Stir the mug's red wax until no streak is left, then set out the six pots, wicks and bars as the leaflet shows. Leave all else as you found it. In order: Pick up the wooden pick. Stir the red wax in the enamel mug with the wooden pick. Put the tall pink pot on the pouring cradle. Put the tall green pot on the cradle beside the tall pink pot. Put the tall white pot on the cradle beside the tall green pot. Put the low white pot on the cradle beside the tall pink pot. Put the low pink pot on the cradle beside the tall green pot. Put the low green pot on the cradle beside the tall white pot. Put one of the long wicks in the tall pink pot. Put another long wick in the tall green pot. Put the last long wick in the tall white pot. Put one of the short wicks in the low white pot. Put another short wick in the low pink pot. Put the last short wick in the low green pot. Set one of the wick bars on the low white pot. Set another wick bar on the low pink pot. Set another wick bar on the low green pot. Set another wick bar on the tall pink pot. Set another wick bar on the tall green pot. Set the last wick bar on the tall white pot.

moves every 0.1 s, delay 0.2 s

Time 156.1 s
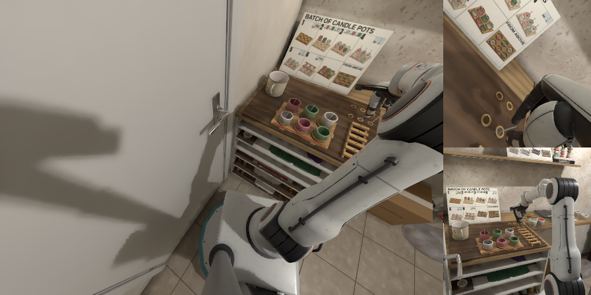C558 R675626378526596493556491582003t521549677i522584679m509562606r486557594l470555585e573534284

Rt500506500i501494500
Ri501493500
Rt500505500i501493500
Rt500505500i500494500
R499497499t500505500
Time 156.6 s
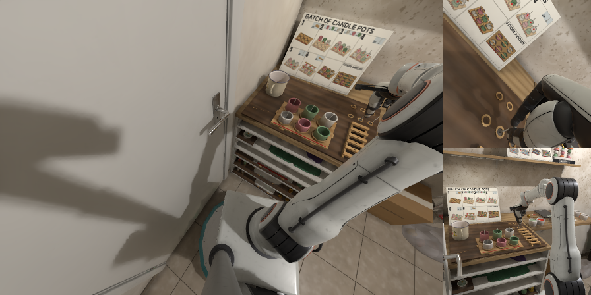C558 R675626378526596493556491582000t521555677i523578679m509562606r486557594l470555585e573534284

R498492499t500502499m500500499r500500499
R493477498i501496499m500500498r500500498l501500499
R487462497m500500497l501500498
R482453496r500500498
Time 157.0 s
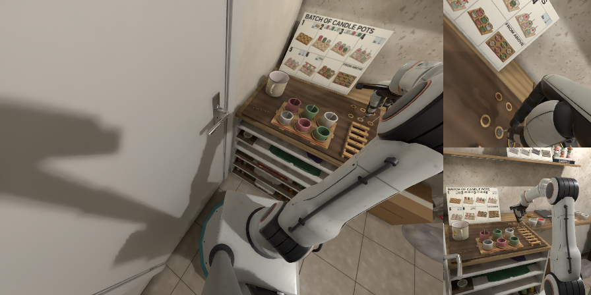C558 R674622378526596493557491582000t521555677i523576679m509562605r486557593l470555584e571534282

R477453495
R469457494
R463466492
R456480491
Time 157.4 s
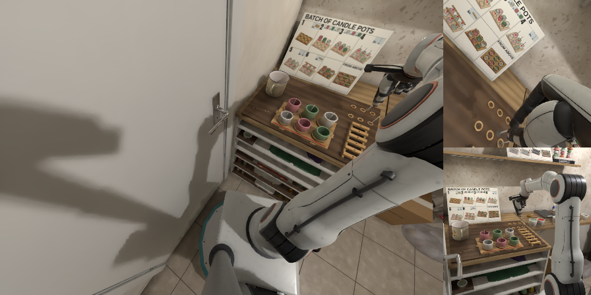C558 R664602376527596494556489582000t521555677i524575679m509562603r486557591l470555583e562529275

R450491490
R447499490
R448502490
R448503490
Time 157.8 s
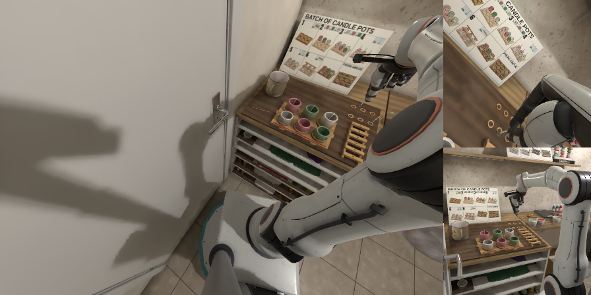C558 R644597372527596494556489582000t521555677i524575679m509562603r486557591l470555583e551526264

R447503490
R447503490
R448505491
R449511491
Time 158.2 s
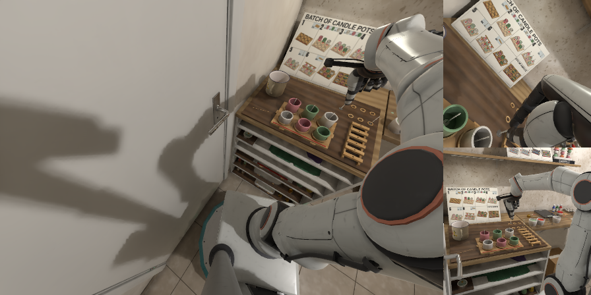C558 R622598368527596494556489582000t521555677i524575679m509562603r486557591l470555583e542525251

R451517491
R455526491
R461530492
R477521495
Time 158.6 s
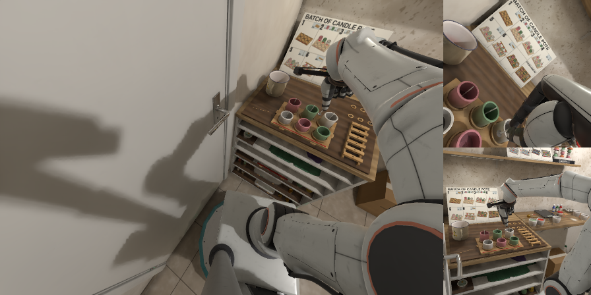C558 R601605365527596494557489582000t521555677i524575679m509562603r486557591l470555583e541527241

hold
hold
hold
hold
